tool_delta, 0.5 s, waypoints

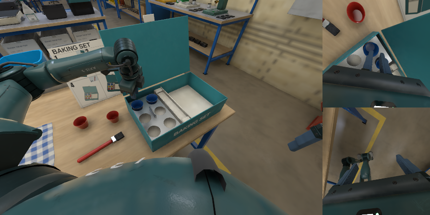R 397 295 111, 0 100 1, 96 0 -28, 110. L -117 359 394, -7 97 23, 26 -20 94, 19. Base. Head 16 49. Camera 499, 0 75 66, 100 0 0

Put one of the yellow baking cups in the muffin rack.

R500500500 L605439498504499469502 B500500500
